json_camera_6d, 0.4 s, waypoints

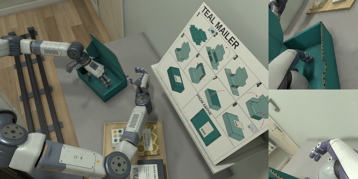R -9 -77 1200, -64 -38 67, 73 -57 37, 46, tips 14 18 124, 24 79 125, 7 79 126, -10 40 66, -21 39 59. L -198 -40 1326, 4 56 83, -91 -33 26, 96, tips 15 13 123, 23 -105 124, 7 -107 126, -10 -41 66, -21 -39 60. Base. Camera 1096, 0 -55 -83
{"right": {"position": [-0.009, -0.077, 1.200], "rotation": [-0.237, -0.731, -0.640, 0.734, -0.566, 0.375], "gripper": 0.046, "thumb": [0.014, 0.018, 0.124], "index": [0.024, 0.079, 0.125], "middle": [0.007, 0.079, 0.126], "ring": [-0.010, 0.040, 0.066], "little": [-0.021, 0.039, 0.059]}, "left": {"position": [-0.198, -0.040, 1.326], "rotation": [-0.417, 0.762, -0.496, -0.908, -0.325, 0.263], "gripper": 0.096, "thumb": [0.015, 0.013, 0.123], "index": [0.023, -0.105, 0.124], "middle": [0.007, -0.107, 0.126], "ring": [-0.010, -0.041, 0.066], "little": [-0.021, -0.039, 0.060]}, "base": [0.000, 0.000, 0.000]}

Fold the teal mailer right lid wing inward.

{"right": {"position": [-0.046, -0.090, 1.211], "rotation": [-0.232, -0.732, -0.641, 0.732, -0.565, 0.380], "gripper": 0.049, "thumb": [0.016, 0.014, 0.124], "index": [0.024, 0.078, 0.125], "middle": [0.007, 0.078, 0.126], "ring": [-0.010, 0.040, 0.067], "little": [-0.021, 0.039, 0.059]}, "left": {"position": [-0.199, -0.033, 1.339], "rotation": [-0.415, 0.757, -0.505, -0.910, -0.338, 0.242], "gripper": 0.090, "thumb": [0.015, 0.006, 0.125], "index": [0.023, -0.106, 0.124], "middle": [0.004, -0.110, 0.125], "ring": [-0.010, -0.041, 0.066], "little": [-0.021, -0.039, 0.060]}, "base": [0.000, 0.000, 0.000]}
